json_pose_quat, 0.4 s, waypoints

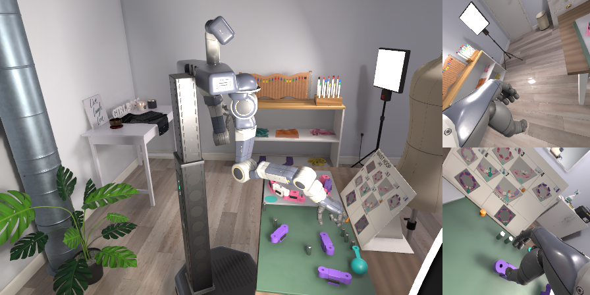R 313 -498 109, 0 1 -100, 91 -40 0, 49, tips 15 15 124, 24 78 125, 6 79 125, -10 40 66, -21 39 60. L 303 471 212, 0 0 -100, -100 -8 0, 49, tips 15 -15 124, 21 -79 125, 4 -79 125, -12 -79 122, -28 -81 109. Base. Camera -400 -1278 849, 31 87 -38, 94 -35 -4
{"right": {"position": [0.313, -0.498, 0.109], "rotation": [0.002, -0.838, -0.546, -0.003], "gripper": 0.049, "thumb": [0.015, 0.015, 0.124], "index": [0.024, 0.078, 0.125], "middle": [0.006, 0.079, 0.125], "ring": [-0.010, 0.040, 0.066], "little": [-0.021, 0.039, 0.060]}, "left": {"position": [0.303, 0.471, 0.212], "rotation": [0.000, 0.736, -0.677, 0.000], "gripper": 0.049, "thumb": [0.015, -0.015, 0.124], "index": [0.021, -0.079, 0.125], "middle": [0.004, -0.079, 0.125], "ring": [-0.012, -0.079, 0.122], "little": [-0.028, -0.081, 0.109]}, "base": [0.000, 0.000, 0.000]}

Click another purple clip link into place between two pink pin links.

{"right": {"position": [0.286, -0.531, 0.086], "rotation": [0.000, -0.826, -0.564, 0.000], "gripper": 0.050}, "left": {"rotation": [0.000, 0.735, -0.678, 0.000], "gripper": 0.048, "index": [0.021, -0.079, 0.126], "little": [-0.027, -0.081, 0.109]}, "base": [0.000, 0.000, 0.001]}
